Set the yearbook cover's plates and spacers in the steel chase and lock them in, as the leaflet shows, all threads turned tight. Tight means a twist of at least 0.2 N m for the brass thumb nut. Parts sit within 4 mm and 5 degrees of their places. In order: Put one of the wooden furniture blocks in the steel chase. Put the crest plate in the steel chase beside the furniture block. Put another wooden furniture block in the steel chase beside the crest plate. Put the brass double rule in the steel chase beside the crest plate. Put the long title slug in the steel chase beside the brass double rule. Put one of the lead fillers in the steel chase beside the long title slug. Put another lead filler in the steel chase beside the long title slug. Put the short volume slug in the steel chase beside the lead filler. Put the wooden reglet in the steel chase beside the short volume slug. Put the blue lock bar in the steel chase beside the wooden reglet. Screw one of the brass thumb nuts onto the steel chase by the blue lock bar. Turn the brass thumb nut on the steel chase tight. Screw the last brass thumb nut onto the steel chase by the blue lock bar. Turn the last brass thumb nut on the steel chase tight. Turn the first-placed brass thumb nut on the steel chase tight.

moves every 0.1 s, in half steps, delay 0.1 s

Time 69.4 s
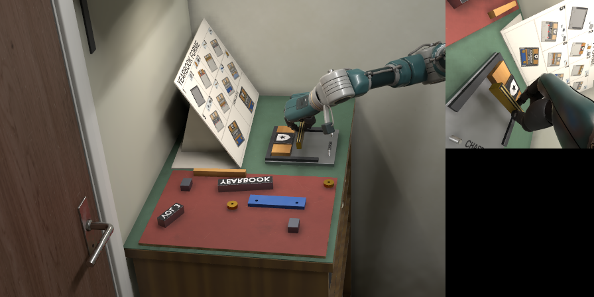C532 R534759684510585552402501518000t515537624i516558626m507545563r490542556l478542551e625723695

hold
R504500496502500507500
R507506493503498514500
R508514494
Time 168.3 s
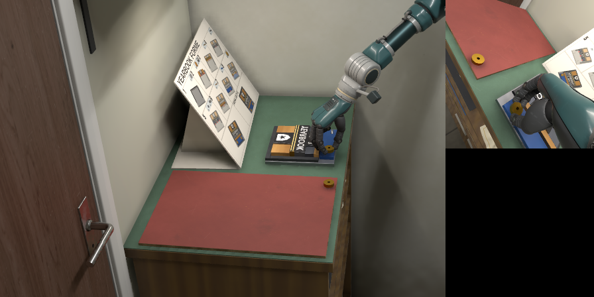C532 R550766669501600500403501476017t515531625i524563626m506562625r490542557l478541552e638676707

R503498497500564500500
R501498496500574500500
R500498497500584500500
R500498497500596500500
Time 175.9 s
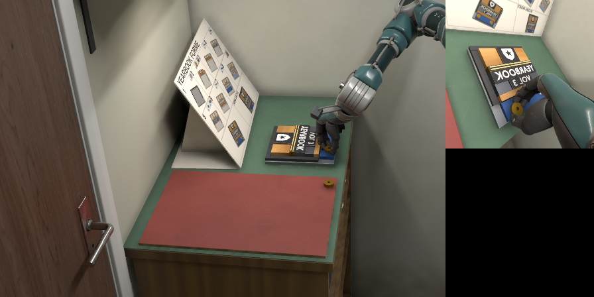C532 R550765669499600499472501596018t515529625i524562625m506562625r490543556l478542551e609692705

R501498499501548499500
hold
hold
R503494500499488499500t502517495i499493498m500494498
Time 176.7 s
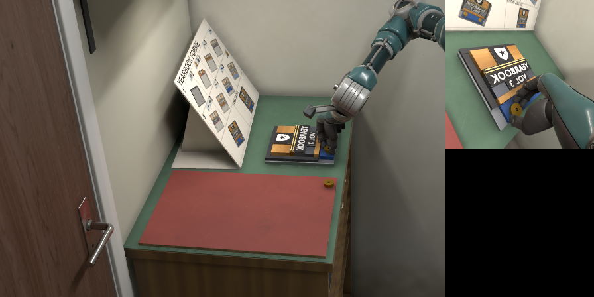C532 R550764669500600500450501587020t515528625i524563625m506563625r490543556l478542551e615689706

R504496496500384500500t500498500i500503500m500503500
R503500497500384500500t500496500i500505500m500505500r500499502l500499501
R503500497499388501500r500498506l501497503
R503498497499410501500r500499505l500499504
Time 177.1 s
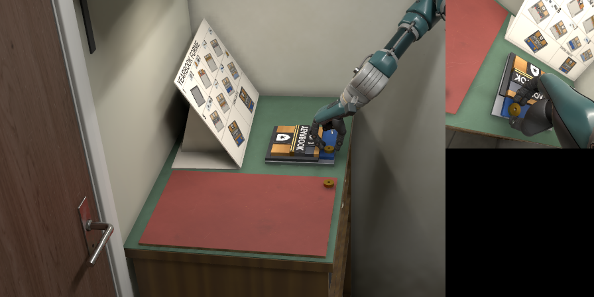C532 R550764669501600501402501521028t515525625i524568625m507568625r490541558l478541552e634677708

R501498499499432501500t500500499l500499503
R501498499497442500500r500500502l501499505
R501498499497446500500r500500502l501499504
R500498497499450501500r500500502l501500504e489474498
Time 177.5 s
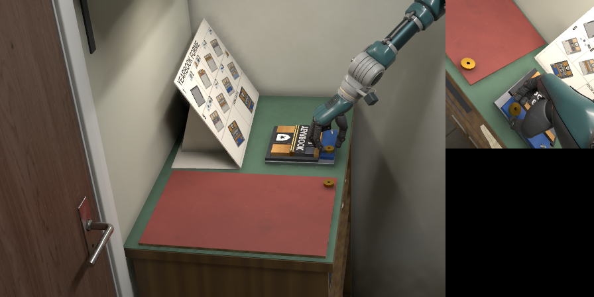C532 R551764669501600501403501475029t515525624i524569625m507569625r490541563l479539558e637673707

R500498497501454501500r500500502l500500502
R500500497500454500500r500500502
R500498497500454500500r500500502
R501500496500456500500
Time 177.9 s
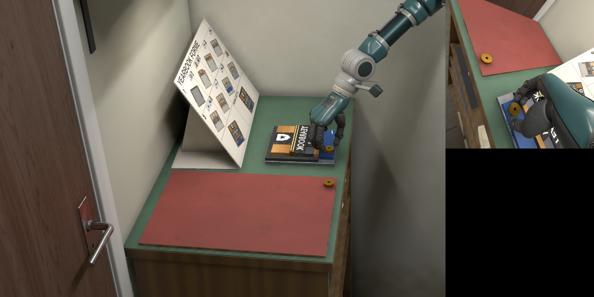C532 R551764669501600501417501445029t515525624i524569625m507569625r490541565l479539560e635671708

R501500496500448500500r500499501
R501500496500434500500
R501498496499424501500
R501498496500412500500
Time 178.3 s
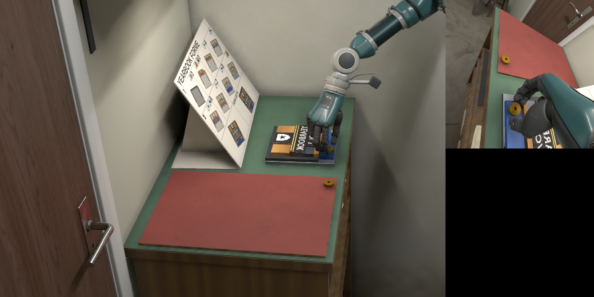C532 R551764669500600501450501414029t515525624i524569625m507569625r490540566l479539560e631677708

R501498496500398500500
R501502499500388500500
R503506500501386499500
R501506499501398499500
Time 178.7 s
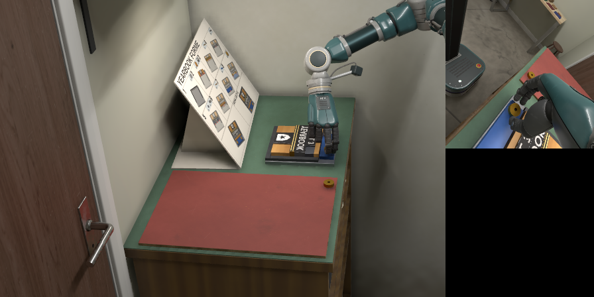C532 R550765669499600500526501403029t515525624i524569625m507569625r490540566l479539560e617692706

R501506499501418499500
R503504500504448498500
R503502500504478498500
hold
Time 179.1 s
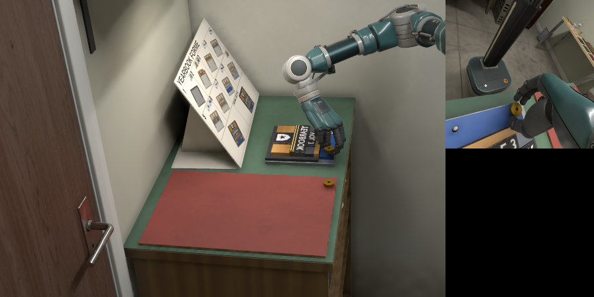C532 R550766669499600500562501422029t515525624i524569625m507569625r490540566l479539560e609698703

hold
R501500499t500499500
Rt500504500i500495500m500495500
R503500497500502500500
R503500497500504500500i500495500m500495500
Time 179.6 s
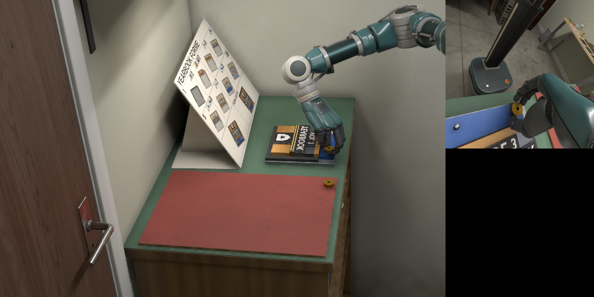C532 R550766669500600501562501422023t515527624i524565625m507565625r490540566l479539560e609698703

R503500497500508500500t500503501i500495500m500501500
R501500499500522500500i500495500m500501500
R501500499501542501500t500501500i500499500m500498500
R501500499501570501500t501507498i499497499m500495499r500500498l500500498
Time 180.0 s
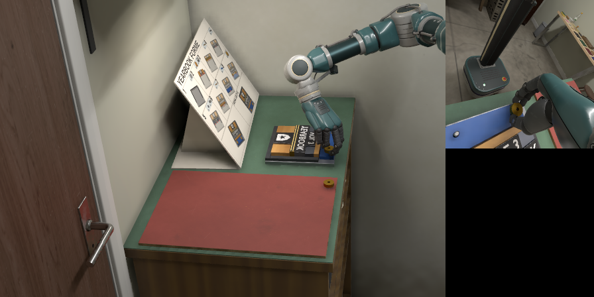C532 R550766669500600501548501412020t515529625i524562626m507565625r490540566l479539560e612696705

R501500499499594501500t502512496i499494497m499492497r500500497l501500497
R501498499499604501500t502515495i498492497m499492497r500500497
R501498499500606503500r500500497l501501497
R501498499500602503500r500500497
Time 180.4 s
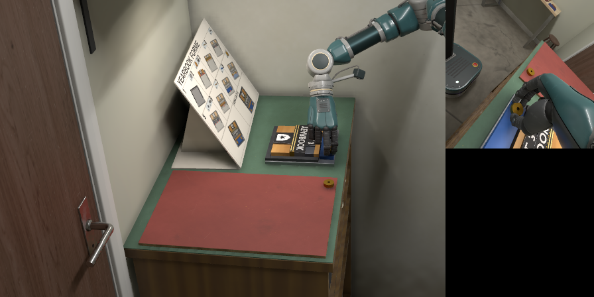C532 R551766669500600501477501403017t515531624i524562625m506563625r490540562l479539556e626684708

R501496499500598500500r500500497l500500498
R501498499500580500500r500500497l500500498
R500498500500558503500
R500496500500544503500t501512496r500501497l500501498
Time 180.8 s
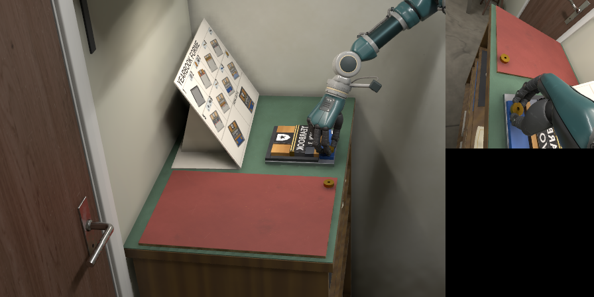C532 R551766669501600500427501432017t515531624i524562625m506563625r490540559l479540554e632673708

R501498499501540501500l500501498
R501498499503540500500t500513496i499491497
R501496499500540500500r499501499l500501499
R501498499500542500500t500511497i499492498e511504500
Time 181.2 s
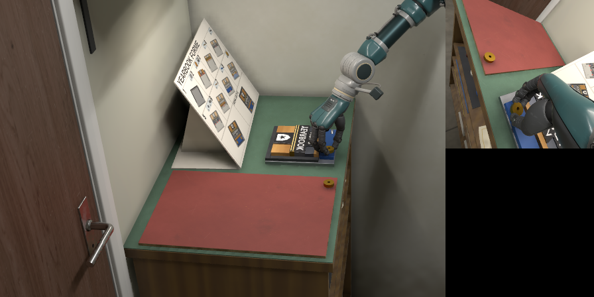C532 R551766669501600500410501456017t515531623i524562625m506563625r490541557l478541552e633670708

R501498499500542500500t501510497i498493498m500494498r500502499l500501499
R501498499501544501500t501508498i498494498m500495498
R503498500500544500500t501509497e506518500
R503498500501550499500t501512497i498492498m500494498
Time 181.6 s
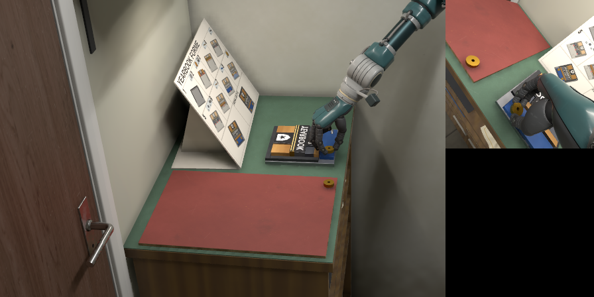C532 R551766668501600500401501486017t515530624i524562625m506563625r490543556l478542551e636673708

R501498499501570499500t501514496i498491497m500493497
R501498499500588500500t501511497i498492498m500494498
R500498500501600501500t500509498i499493498m500495498
R500498500501606501500t500511497i499492498m500494498
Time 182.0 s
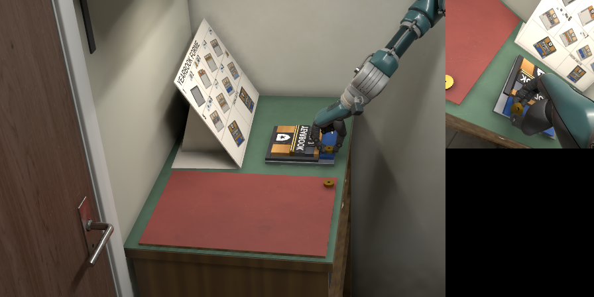C532 R550766668500600499410501544017t515530624i524562626m506563625r490543556l478542551e629681708

R501498501501608499500t501513496i498492497
R503498500501604499500t501515495m500494497
R503498500501588499500e430552481
R504498498501566499500
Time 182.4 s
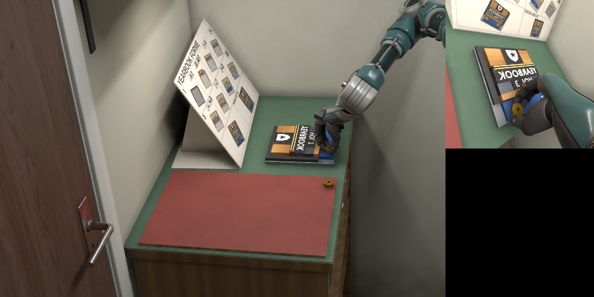C532 R550766668500600499463501593017t514530624i523561625m506563625r490543556l478542551e613694705

R504498498501536499500t501512496i499494498m500495498
Rt501510497m500496499
R504496498501502499500t501509498i499495499
Rt501511497i499494498
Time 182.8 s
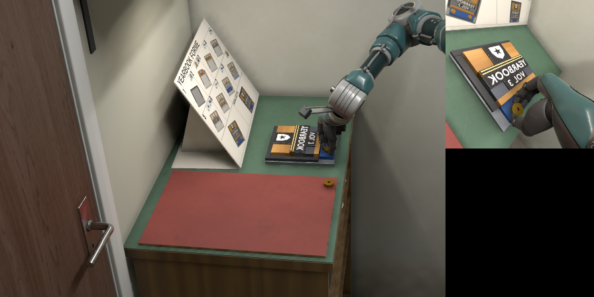C532 R550766669500600500479500598018t515529624i524562625m506563625r490543556l478542551e609697704

Rt501513496i499493498m500495498
R504498498500496500500t501511497i499494498m500496498
R503494500500486500500t500503499i499498499m500499499
R503490500500468500500t500499500i500501500m500501500
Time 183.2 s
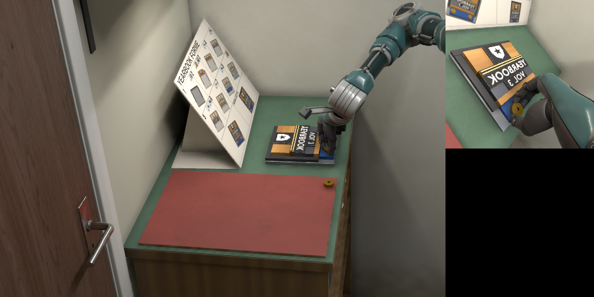C532 R550766669500600500475500597018t515529624i524562625m506563625r490543556l478542551e610696704

R501488499500436500500t499499500i500502500m500502500
R503488497500406500500t500499500i500502500m500502500
R503492497500392500500t500498500i500503500m500503500
R503496497500388500500t500497500i500503500m500503500
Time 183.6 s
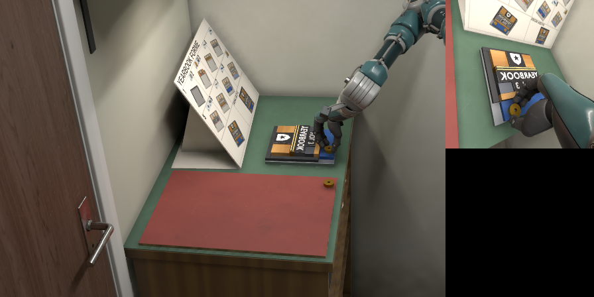C532 R550764669501600500425501567023t515527624i524564625m506566625r490543556l478542551e624685708

R503500497500388500500t500498500i500504500m500503500r500498503l500499501
R503500497499392501500r500498506l501498505
R503496497499414501500i500502500r500498506l500498504
R503494497499438501500r500500503l500500504
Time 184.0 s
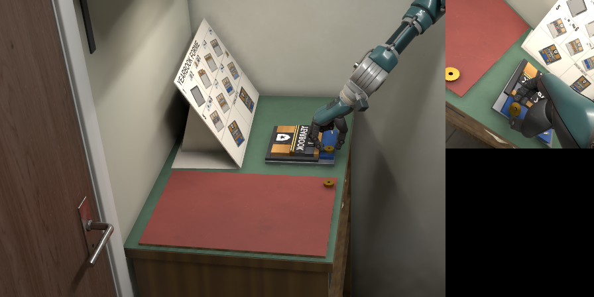C532 R551764669502600501400502499028t515525624i524568625m506569625r490540561l478540555e635674708

R500496497499450501500r500500502l500499504
R500498497499452501500r500500502l501499504
R501500499499454501500
R501498499499456501500r500500502
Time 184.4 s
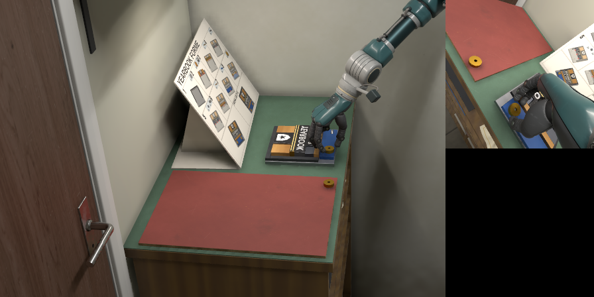C532 R551764669501600500407501464028t515525624i524569625m506569625r490540564l479539559e636671707

R501498499501456501500r500500502
R500498497501456501500
R501500496500456500500
R501500496500454500500
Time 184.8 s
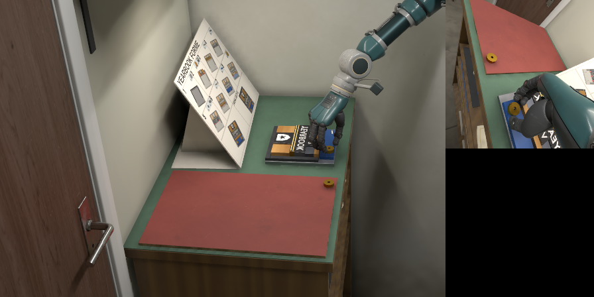C532 R551764669500600501423501437028t515525624i524569625m506569625r491540566l479539559e634672708

R503500494500438500500
R501498496500418500500
R500498494499404499500
R500498497499396499500
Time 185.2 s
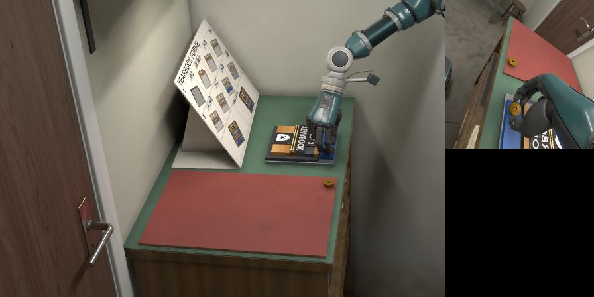C532 R551764669500600501468501405028t515525624i524569625m506569625r491540566l479539559e628681708

R501502499500392500500
R501506499503390500500
R503506497503402500500
R501506499501422499500
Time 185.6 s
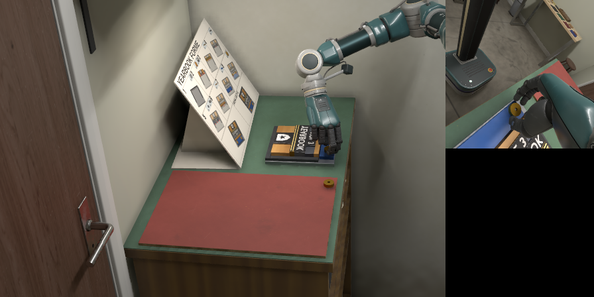C532 R550765669498600500543501410028t515525624i524569625m506569625r491540566l479539559e614695705

R503506500501450499500
R503504500503478500500
hold
hold
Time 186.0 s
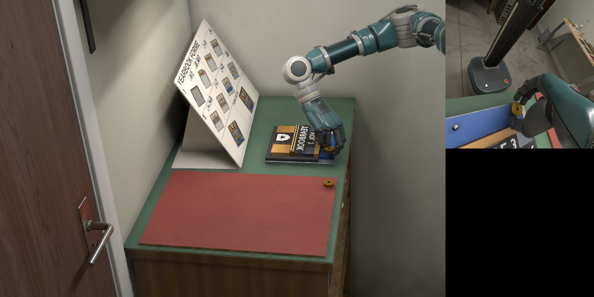C532 R550766669499600500562501422028t515525624i524569625m506569625r491540566l479539559e609698704

R501498499501500499500t500499500
R500500497501502499500t500504500i500496500m500496500
hold
R503500497500504500500i500496500m500496500
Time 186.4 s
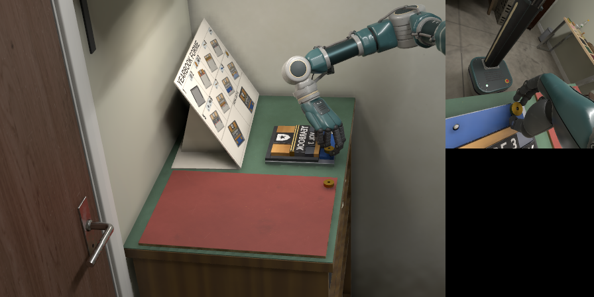C532 R550766669499600501562501421023t515528624i524566625m506566625r491540566l479539559e609698703

R504498498500506500500t500503500i500496500m501496500
R504498498500522500500t500498500i500495500m501496500
R501500499500542500500i500495500m500501500
R501500499501570501500t501505499i499499499m500499499
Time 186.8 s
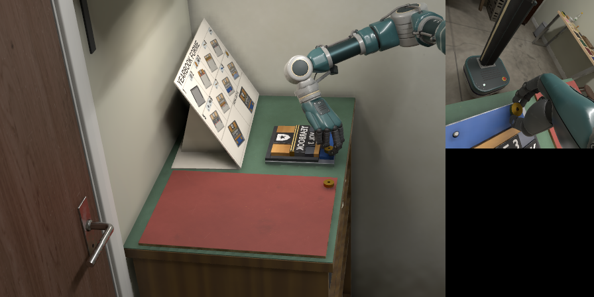C532 R550766669500600501548501412021t515526624i524562626m507564626r491540566l479539559e612697704

R501500499500594503500t501512498i499497499m499495498r500500498l500500498
R501498499499606501500t502517496i498494498m499491497r500500497
R501496499499608501500i499492498l501500497
R501498499501602501500t502515495i498491497m500490496r500500497
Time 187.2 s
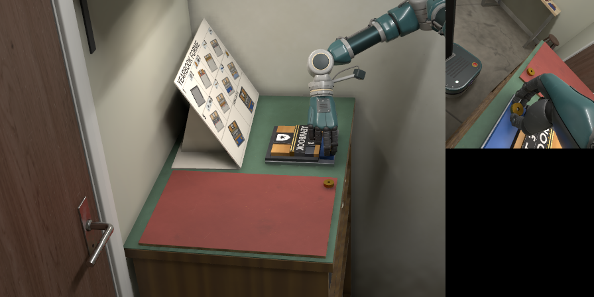C532 R551767669500600501477501403017t515530624i524562625m506564625r491540563l479539557e626684708

R501498499501596501500l501501497
R500498500499580501500m500490496r499500497
R500498500500558503500r499500497l500500498
R500498500501546501500l500500498
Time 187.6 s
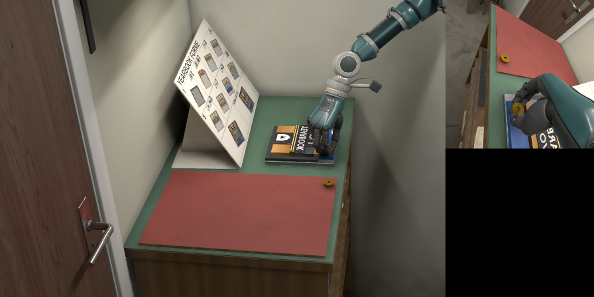C532 R551767669501600501427501431017t516531624i524562625m506563625r490540560l479540554e632674708

R501498499501542501500t500515496i499491497r500501497l500500498
R503498500501542501500e510488498
R503498500500542500500
R503498500500542500500r500501499l500501499
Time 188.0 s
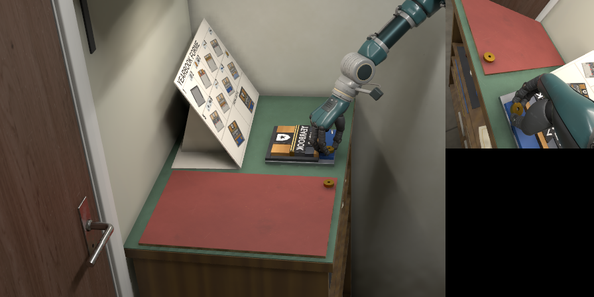C532 R551766668501600500410501457017t515531624i524561625m506563625r490541557l479540552e634671708

R503498500500542500500e511510500
R503498500501544501500
R503498500503544500500r500502499l500501499
R503500500501554499500
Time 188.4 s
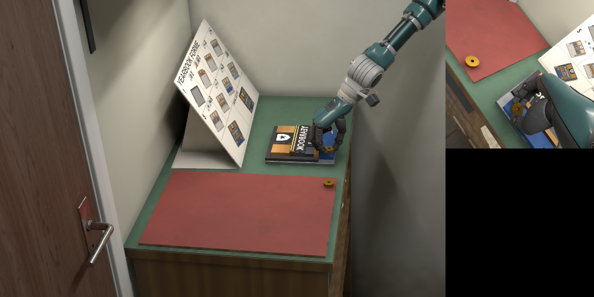C532 R551766668500600500401500487016t514531624i524561625m506564625r490542556l478541551e636673708

R500500500501570499500
R501500501500584500500
R501498501500596500500
R501498499501604499500
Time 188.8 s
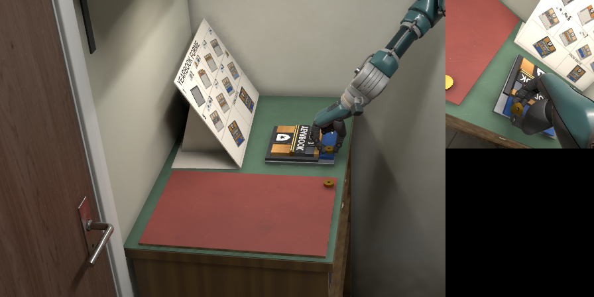C532 R550766668500600499410501544016t515531624i525561625m506563625r490543556l478542550e629680708

R501498499501608499500e416566490
R501498499501604499500
R503498500503588500500
R504498498503566500500t503516495i498493498
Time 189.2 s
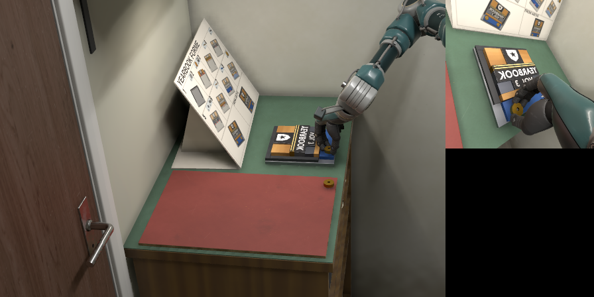C532 R550766668499600499463501593016t514530624i524561625m506563625r490543556l478542550e613693705

R504498498501536499500
hold
R503498500501502499500
hold
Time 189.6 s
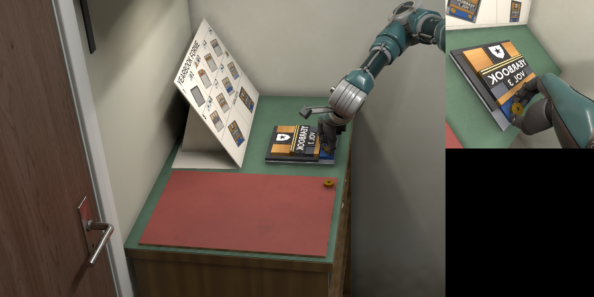C532 R550766669500600500479500598017t516530624i524561625m506563625r490543556l478542550e609696704

hold
R501494499500486500500t500512497i498494498m500494498
R501490499500468500500t500504499i499498499m500498499
R501486499500436500500t500499500i500501500m500501500
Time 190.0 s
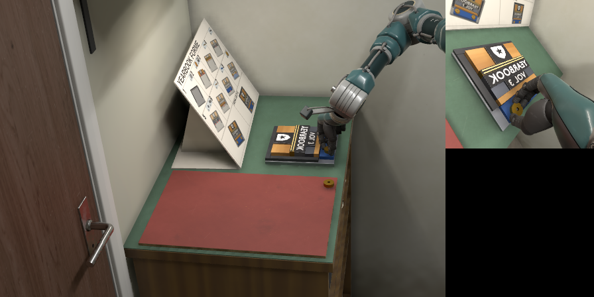C532 R550766669501600500468501595018t516529625i524562625m506563625r490543556l478542550e611695705

R501486499500406500500i501501500
R504490498500392500500t499499500i501502500m500502500
R504496498499388501500t499498500i500503500m500503500
R503498497499390501500t500496500i500506500m500504500r500499501l500499501
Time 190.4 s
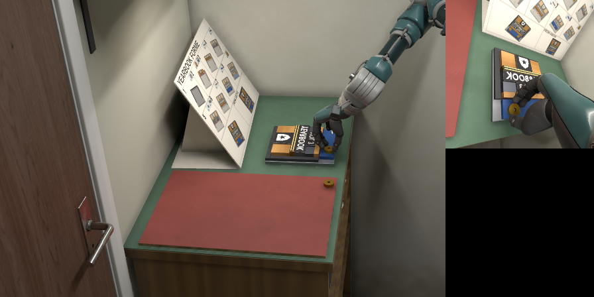C532 R550764669501600500413501549022t516527625i524564625m506565625r490543556l478542550e628681708

R503498497499394501500t500497500m500504500r500499502l501497503
R501496496499414501500i500503500r500498506l500499504
R500496497500438503500i499501500r500499504l500499503
R500498497499450501500t499500500r500499506l501500505e500476497
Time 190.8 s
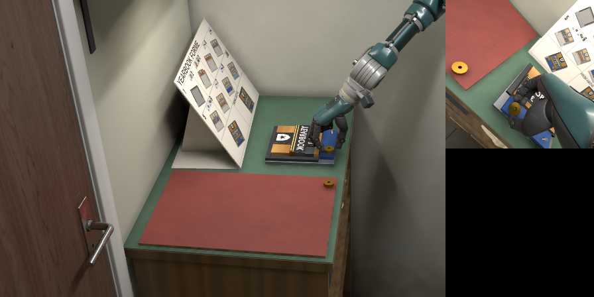C532 R551764669501600501401501489029t516525625i524569625m506569625r490541561l478540554e636673708

R500498497499454501500r500499505
R501500499500456500500l501500504
R500498500500456500500l500500502
R501498499500456500500
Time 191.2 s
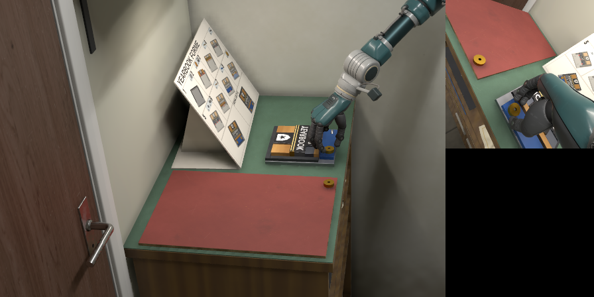C532 R551764669501600501410502457029t515525625i523569625m506569625r491540565l479539559e635670707

R501498496499456501500
R503500494499456501500
R501500496500454500500
R501500496500436500500
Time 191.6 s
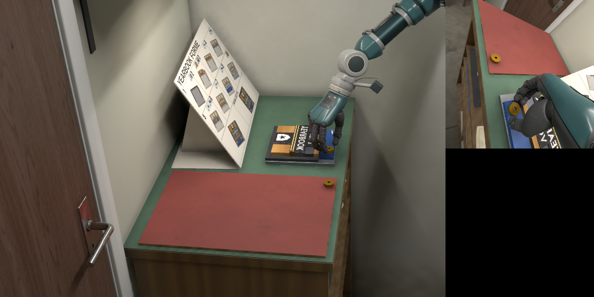C532 R551764669500600501428501430029t515525625i523569625m506569625r491540566l479539559e633673708

R501498496500418500500
R500498494500406500500
R501498496500396500500
R501502499500390500500
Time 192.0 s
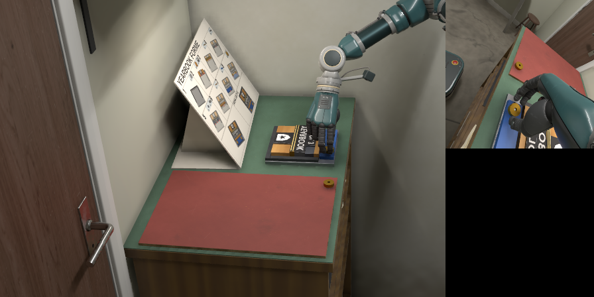C532 R551764669499600501487501401029t515525625i523569625m506569625r491540566l479539559e625685708

R501506499501390499500
R501508499501402499500
R501506499503422500500e443538482
R503506500504450498500
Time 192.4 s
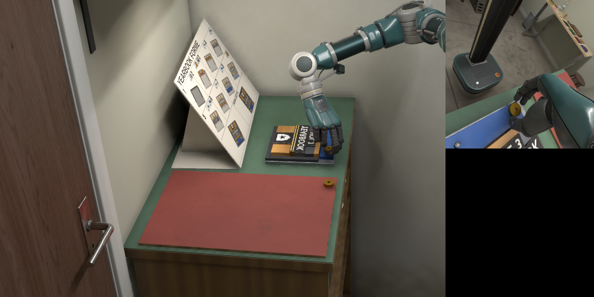C532 R550766669499600500555500416029t515525625i523569625m506569625r491540566l479539559e611698704

hold
R503500500501496499500
hold
Rt500501500
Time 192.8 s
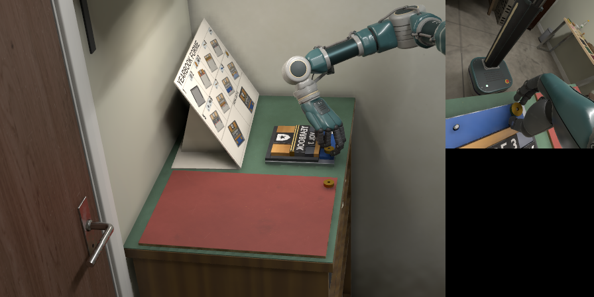C532 R550766669499600500562501422029t515525625i523569625m506569625r491540566l479539559e609699703

Rt500506500i500495500m500495500
R503500497501502501500
R503500497501504501500t500505500i500495500m500495500
R503500497500504500500t500500499i500495500m500495500
R501500499500514500500i500499500m500495500
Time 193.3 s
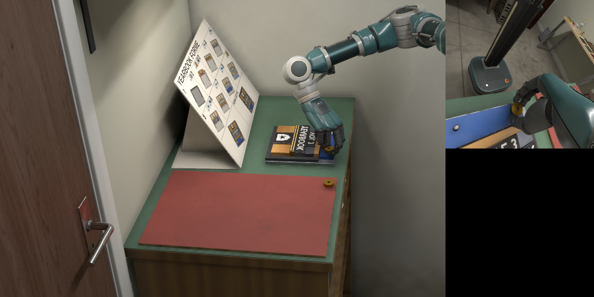C532 R550766669499600501561501421020t515528625i524564626m506564626r491540566l479539559e609698704

R501500499500532500500t501507498i500498499m500498499
R501500499500560500500t502515497i499496498m500497498r499500498l500500498
R503500500500586500500t502520494i499492497m500493496r500500497
R504498498499602501500t502518495r500500497l501500497
